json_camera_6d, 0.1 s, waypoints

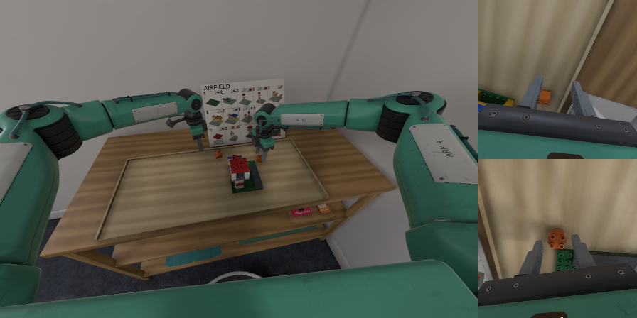R 101 -19 744, 0 69 73, 42 66 -62, 46. L -179 -67 728, -1 69 72, -34 -68 65, 46. Base. Camera 571, 0 -69 -73
{"right": {"position": [0.101, -0.019, 0.744], "rotation": [0.908, -0.301, 0.291, 0.418, 0.661, -0.623], "gripper": 0.046}, "left": {"position": [-0.179, -0.067, 0.728], "rotation": [-0.939, 0.243, -0.242, -0.343, -0.678, 0.650], "gripper": 0.046}, "base": [0.000, 0.000, 0.000]}

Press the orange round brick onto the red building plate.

{"right": {"position": [0.101, -0.009, 0.757], "rotation": [0.907, -0.302, 0.294, 0.421, 0.660, -0.622], "gripper": 0.046}, "left": {"position": [-0.179, -0.067, 0.728], "rotation": [-0.941, 0.241, -0.236, -0.338, -0.678, 0.653], "gripper": 0.046}, "base": [0.001, -0.001, 0.000]}
